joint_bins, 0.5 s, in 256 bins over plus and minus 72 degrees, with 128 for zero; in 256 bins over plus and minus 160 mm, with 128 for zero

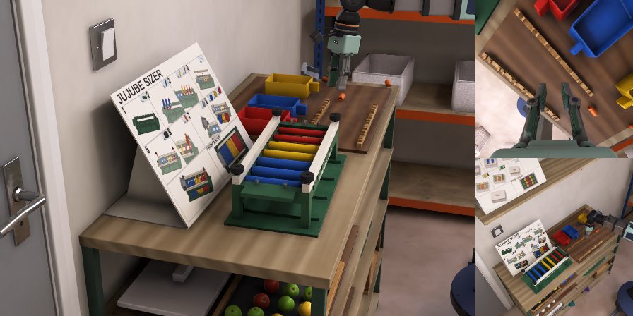R joints 60 91 57 57 6 -84 -33, 373 -509 966, 15 -6 -99, -45 -89 -1, 27. Torso joints 690. Base. Camera 1990 220 1526, -77 -50 -41, -54 84 -1

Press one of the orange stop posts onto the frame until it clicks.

150 124 131 131 136 124 63 73 128 128 128 128
